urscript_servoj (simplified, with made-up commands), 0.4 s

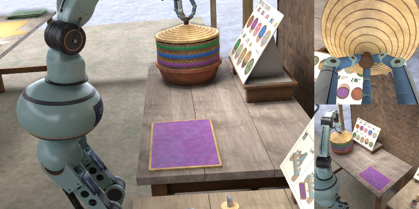R joints -44 30 74 -14 68 -23, 447 380 295, 15 -6 -99, 31 95 -1, 25, tips 0 -22 144, 17 10 144, -17 10 144. Torso joints 287. Base. Camera 387 -1579 690, -5 92 -38, 100 2 -8
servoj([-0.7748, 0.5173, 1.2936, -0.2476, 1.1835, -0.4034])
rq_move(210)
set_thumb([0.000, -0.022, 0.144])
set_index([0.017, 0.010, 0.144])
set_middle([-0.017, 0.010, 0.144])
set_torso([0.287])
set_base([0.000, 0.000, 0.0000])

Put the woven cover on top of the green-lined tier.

servoj([-0.7733, 0.5225, 1.3045, -0.2487, 1.1680, -0.4010])
rq_move(208)
set_thumb([0.000, -0.024, 0.144])
set_index([0.019, 0.011, 0.144])
set_middle([-0.019, 0.011, 0.144])
